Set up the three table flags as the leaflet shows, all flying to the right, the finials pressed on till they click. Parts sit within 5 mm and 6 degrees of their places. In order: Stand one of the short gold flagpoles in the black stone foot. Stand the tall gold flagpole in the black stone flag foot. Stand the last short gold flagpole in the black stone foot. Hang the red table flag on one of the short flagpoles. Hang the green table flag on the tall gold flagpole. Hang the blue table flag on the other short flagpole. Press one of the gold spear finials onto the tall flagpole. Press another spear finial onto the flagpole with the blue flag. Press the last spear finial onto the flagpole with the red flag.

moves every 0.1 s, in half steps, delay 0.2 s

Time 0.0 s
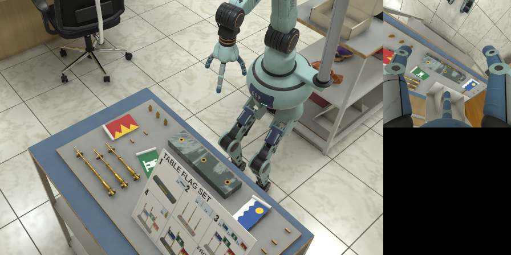C546 R533737548499600499571500429142t500418647i571541647m429541647e586664616

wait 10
B502498499
B507493498
B515486496
B522480493
B528474491
B533470490
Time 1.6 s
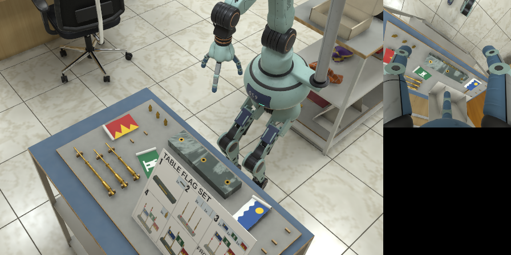C546 R525737549499600499570500428142t500418647i571541647m429541647e579664616

B536467489
B537465489
B536466489
B534468490
B531471490
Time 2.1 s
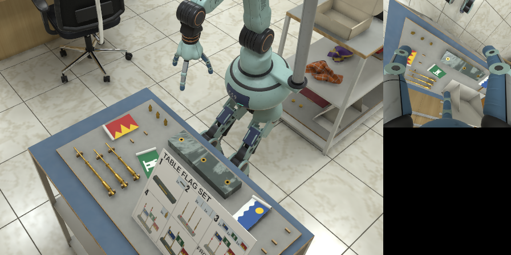C546 R494737551499600499567500425142t500418647i571541647m429541647e552664616

B527475491
B521481493
B514487496
B506494498
hold
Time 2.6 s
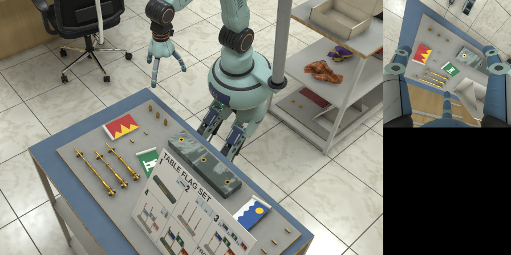C546 R474738553500600499564500424142t500418647i571541647m429541647e533664617

hold
hold
hold
R495504488496508498500t500502500i498499500m502499500
R493506475491516495500t500512500i490494500m510494500
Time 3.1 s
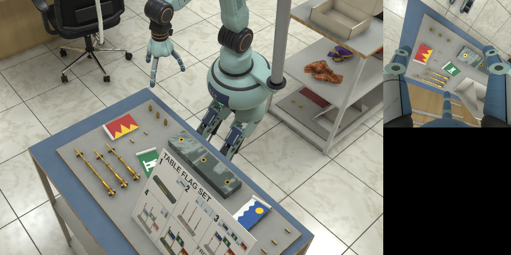C546 R474737553499600499564499423142t500418647i571541647m429541647e533664617

R485512451485530489500i490494500m510494500
R477518430478546484500t500510499i491495499m509495499
R471524412474558479500t500507499i491495499m509495499
R468526403471564475500t500506500i490495500m510495500
R468526399471566471500t500505500i489494500m511494500
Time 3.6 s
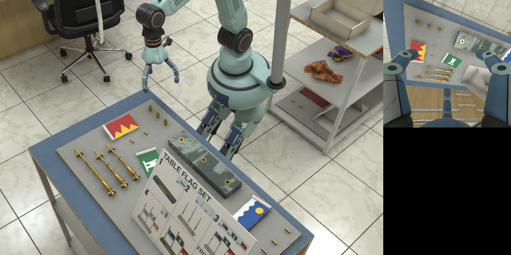C546 R470741538509598483534481408118t500433646i557533647m443533647e525668610

R468526399471566469500t500506500i489494500m511494500
R468528401472566465500t500507500i490494500m510494500
R470528401474564462500t500508500i490494499m510494499
R468526399474562460500t500509500i490494495m510494495
R468526397474562458500t500509500i490494491m510494491
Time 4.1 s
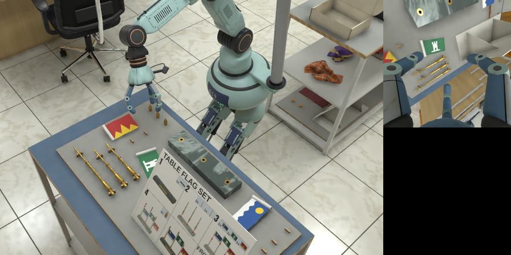C546 R463748509518586452467459415087t500443646i542524646m458524646e512677598

R468524397476560458500t500509500i488493487m512493487
R470522397478558458500t500511496i490494491m510494491
R469522395477558454500t500512492i490494495m510494495
R470524397475558452500t500512489i492495498m508495498
R470526397475560450500t500513490i495497499m505497499
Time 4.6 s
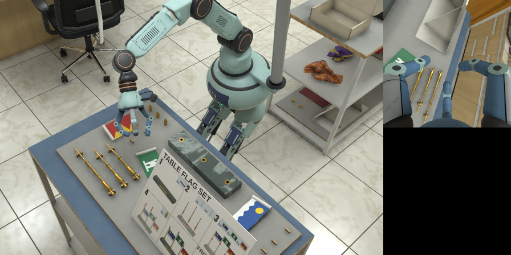C546 R454754477515564424411476462046t500462641i524514633m476514633e503690586

R472526404477558448500t500510494i497498500m503498500
R475524416478554446500t500507497
R479520436481546452500t500505499
R488514457484534465500t500504500
R496506476490520481500t500496501i497498499m503498499
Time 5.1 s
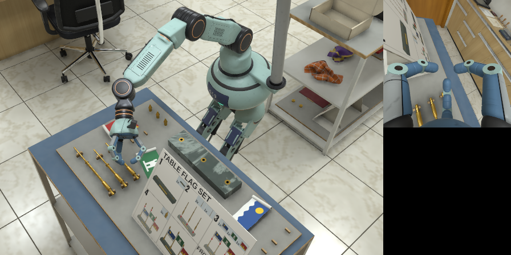C546 R447760455501546411402520509031t500475633i520511633m481511633e499704575

R497500490495510490500t500502500i499500500m501500500
hold
Ri501501500m499501500
hold
Rt500501500
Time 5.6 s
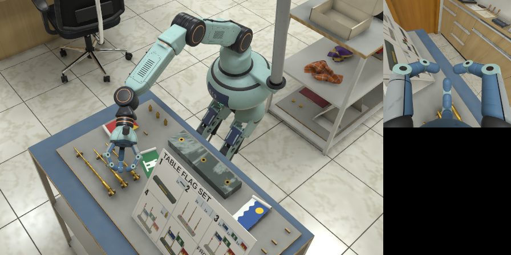C546 R447760453498543410405526514028t500478633i519511632m481511632e499705573

hold
R502500500
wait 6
R500502504503492510500
R499506508504482524500
R496510519506466542500
R493514527508452560500
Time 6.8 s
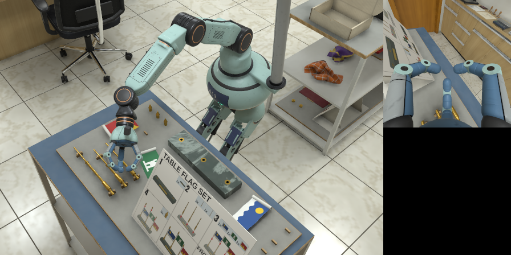C546 R447761454501545411401514505028t500478633i519511632m481511632e499706574

R492522537511442571500
R494526543512436575500
R493528547512432577500
R491528547514430577500
R489528549514428577500
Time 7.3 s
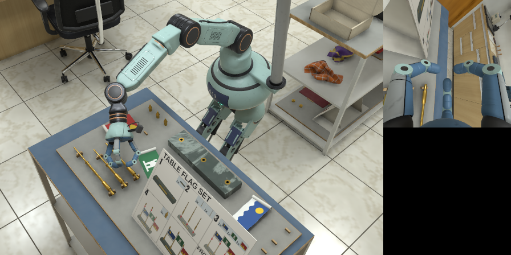C546 R445767464514556419421457456028t500478633i519511632m481511632e494709576

R491526547514428575500
R492524543513428573500
R490526541513426573500
R490526537515424571500
R491526533517424569500
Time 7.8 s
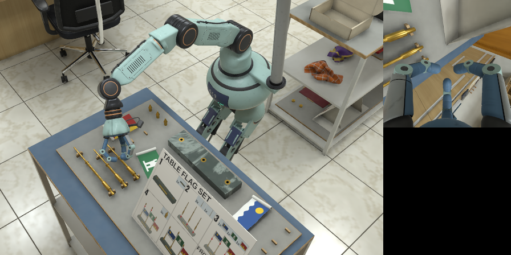C546 R442775477515576437509436424028t500478633i519511632m481511632e492710577

R491524531517422569500
R493524529519420566500
R493524527521418564500
R490522525522418562500
R488522523526416558500
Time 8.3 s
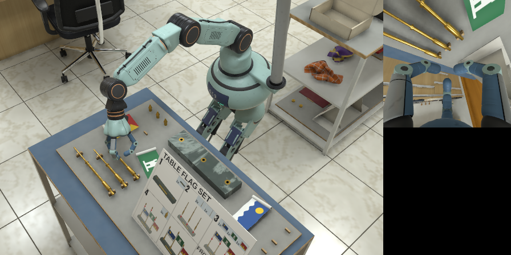C546 R439783487498591458592485463028t500478633i519511632m481511632e496707576

R486526523528416556500
R484532522529416551500
R486534520533416549500
R485540512530426539500
R484542506523442530500
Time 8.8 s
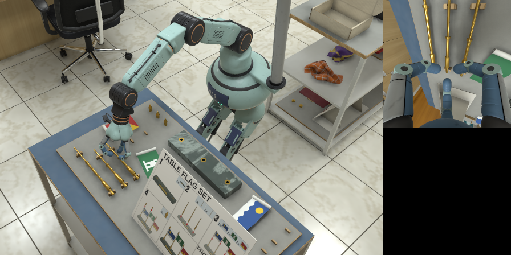C546 R434790492480594473589529534028t500478633i519511632m481511632e499705574

R488534499512468517500
R494522499
R498512498
hold
hold
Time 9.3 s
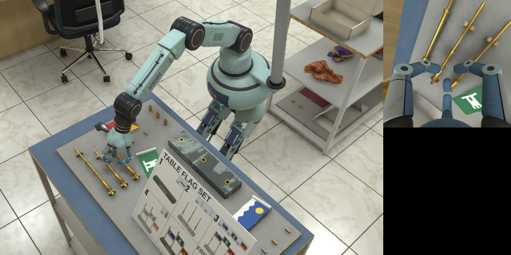C546 R432798493473593476571536560028t500478633i519511632m481511632e498709571

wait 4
R500508498
R497520494
R495532488
R495538486
R493538491
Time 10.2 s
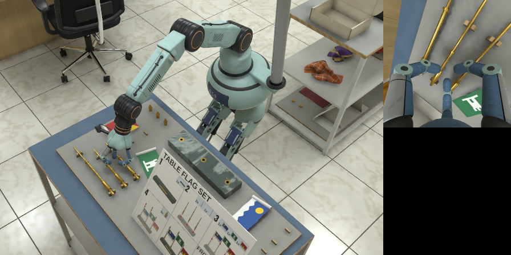C546 R431801492473593476572536560028t500478633i519511632m481511632e498712570

R493530493
R493520495
R496514496
hold
R500502500
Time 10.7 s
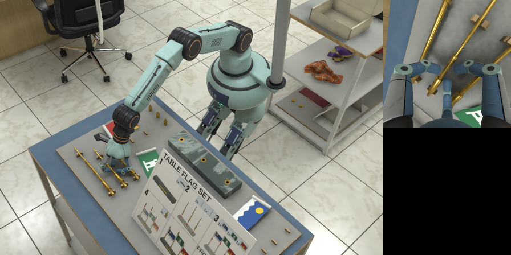C546 R430809489473593476572536560028t500478633i519511632m481511632e496719568

hold
hold
Rt500505500i496497500m504497500
hold
Rt500505500i496497500m504497500
Rt500504500i496498500m504498500
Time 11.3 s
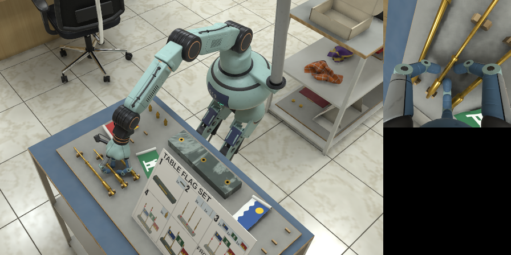C546 R429809489473593476572536560024t500480633i517510633m483510633e496719568

Rt500504500i496498500m504498500
Rt500504500i496498500m504498500
Rt500499500i496498500m504498500
Ri496497500m504497500
Ri496497500m505497500
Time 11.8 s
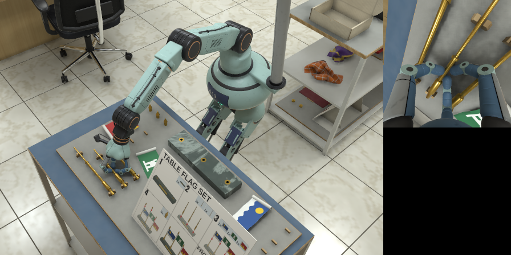C546 R429809489473593476572536560012t500486633i512507633m488507633e496719568

Ri495497500m505497500
Ri495497499m505497499
Rt500501499i499499499m501499499
Rt500505497i495496495m505496495
Rt500509495i490494491m510493491
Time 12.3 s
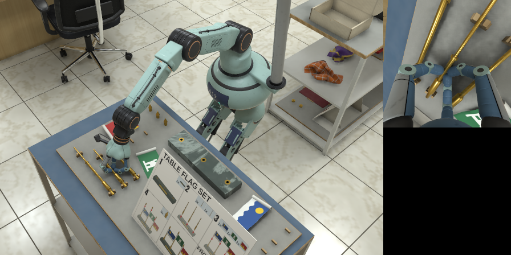C546 R430809489473593476572536560006t500484633i507505634m493505634e496718568

Rt500510493i487492488m513492488
hold
Rt500510494m513491488
hold
hold
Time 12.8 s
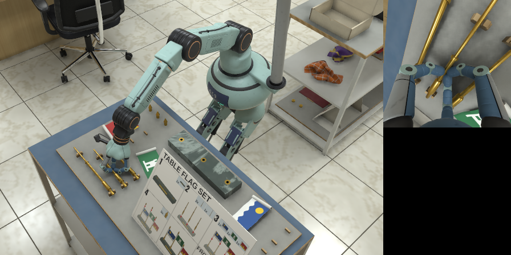C546 R430809489473593476572536560005t500486632i507505633m493505633e496719568

R500494500
R500484500
R504464500498502498500
R510446499494508497500i487492489
R531432489479536492500
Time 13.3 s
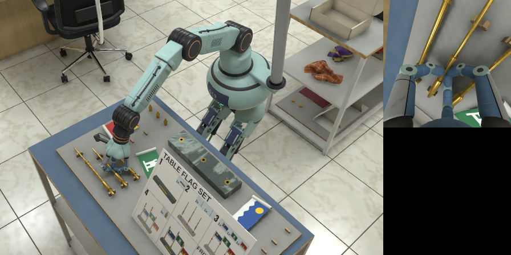C546 R430806489473593476572536559004t500486632i507505633m494505633e496716568

R552430481462564484500
R562434480453574477500
R565440483453576473500
R565448487453576469500
R569454489448576465500
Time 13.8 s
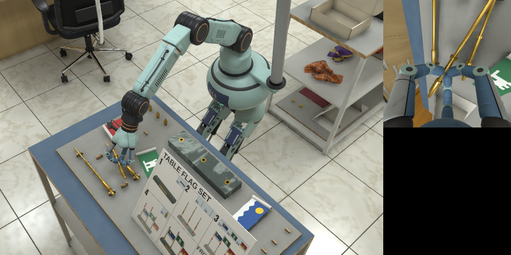C546 R441789485472588462594534509004t500486632i507504633m494505633e506698575

R571460489448572461500
R571466489446568459500
R571472487443566455500
R569478489445562455500
R557484490456548462500
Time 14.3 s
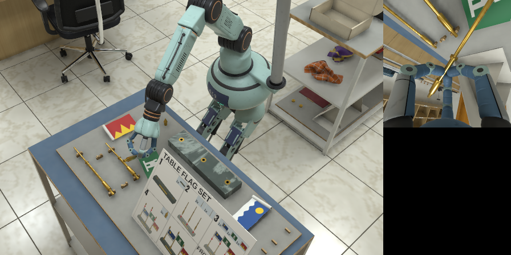C546 R463777482469573439574478437004t500486632i507504633m494505633e517684583

R547488491465536469500
R541490492467528471500
R548488493460530466500
R562484494451538457500
R574482495447540449500
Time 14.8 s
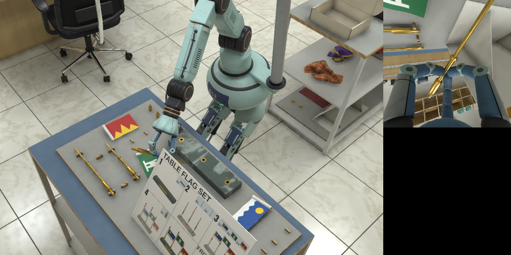C546 R476773480466558426534434433004t500486632i507504633m494505633e522679586

R576482496444538443500
R578482498442534442500
R580480498442530440500
R582480498441526438500
R582484498443520437500
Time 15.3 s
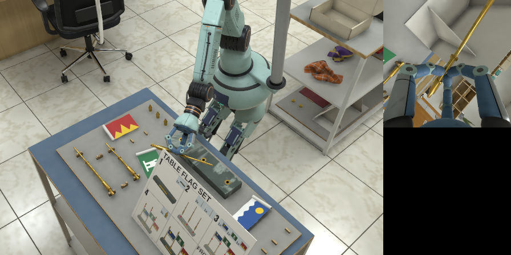C546 R497767479465535413471408474004t500486632i507504633m494505633e529677586

R576488498443516435500
R572492497443514431500
R566498495445512431500
R562506494445508429500
R558512492445504429500
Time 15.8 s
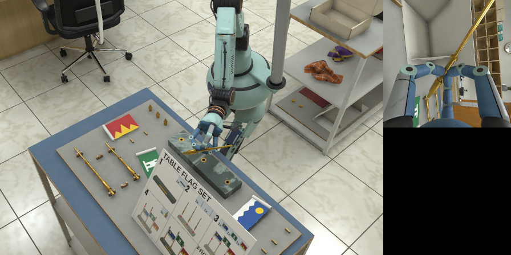C546 R518764479465511407420445523004t500486632i507504633m494505633e536681578

R556518494447500429500
R550524497451498437500
R542530500461496450500
R526528499475498468500
R510520501488498485500
